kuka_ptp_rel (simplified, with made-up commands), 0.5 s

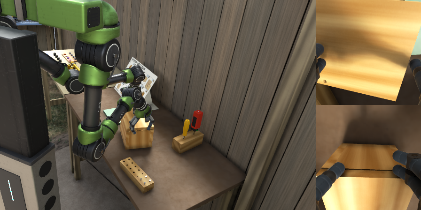R joints 3 -15 127 -25 -79 -139, 414 -277 995, 4 3 -100, -71 71 -1, 69, tips 0 -44 145, 12 43 146, -12 43 147. L joints -39 40 57 -28 -89 -105, 584 -147 1007, -15 -12 -98, 78 60 -19, 124, tips 0 71 146, 12 -70 147, -12 -70 147. Torso joints 758. Base. Camera -647 -692 1781, 84 27 -48, 36 -93 11

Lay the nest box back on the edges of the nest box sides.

R: GRIP(69.3)
L: PTP_REL {A1 0.14, A2 -0.23, A3 0.43, A4 0.02, A5 -0.11, A6 -0.22}
L: GRIP(124.4)
